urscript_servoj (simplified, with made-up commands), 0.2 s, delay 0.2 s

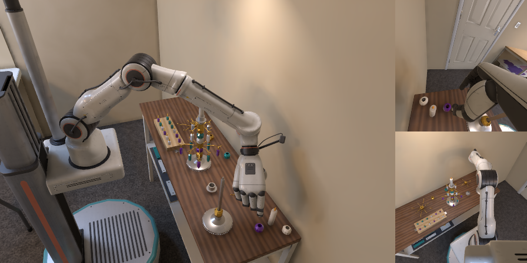R joints 29 42 78 -65 68 105, 623 -475 159, 22 -15 -96, -55 -84 0, 30, tips 22 31 176, 22 102 178, 8 61 105, -14 57 94, -30 56 84. Torso joints 506. Base. Camera 170 -952 945, 30 74 -60, 93 -36 3
servoj([0.5104, 0.7313, 1.3526, -1.1375, 1.1947, 1.8342])
rq_move(199)
set_thumb([0.022, 0.031, 0.176])
set_index([0.022, 0.102, 0.178])
set_middle([0.008, 0.061, 0.105])
set_ring([-0.014, 0.057, 0.094])
set_little([-0.030, 0.056, 0.084])
set_torso([0.506])
set_base([0.000, 0.000, 0.0000])

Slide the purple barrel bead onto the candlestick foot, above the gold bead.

servoj([0.5023, 0.8365, 1.4078, -1.2317, 1.0133, 2.1644])
set_index([0.021, 0.102, 0.178])
set_middle([0.008, 0.062, 0.105])
set_base([0.000, 0.000, -0.0001])
